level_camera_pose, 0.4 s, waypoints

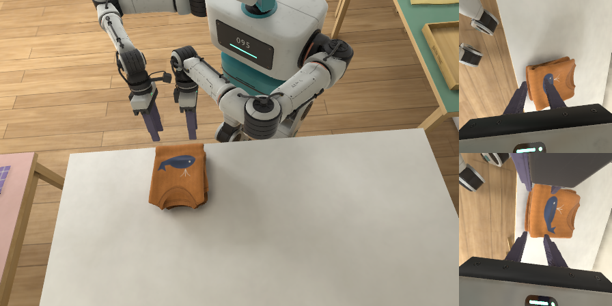R -295 850 481, 6 92 -39, 0 -39 -92, 45. L -171 850 485, -4 92 -38, 5 -38 -92, 45. Base. Camera 1006, -5 90 42, 100 5 0
R426713370506592461500461408045 L457713371496592462505462408045 B500500500

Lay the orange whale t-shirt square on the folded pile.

R426705367506596471501471404054 L457705368495596471504471404053
